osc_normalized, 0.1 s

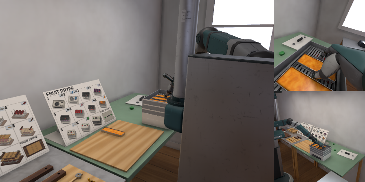R 516 629 166, -16 45 -88, 94 33 0, 35, tips 15 12 125, 15 80 126, 6 44 72. Base. Camera -580 -133 548, 70 67 -26, 69 -72 2

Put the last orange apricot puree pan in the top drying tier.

[0.001, 0.000, 0.056, 0.000, 0.000, 0.000, 0.27, 0.000, 0.000, 0.000, 0.000, 0.000, 0.000, 0.000, 0.000, 0.000, 0.000, 0.000, 0.000]
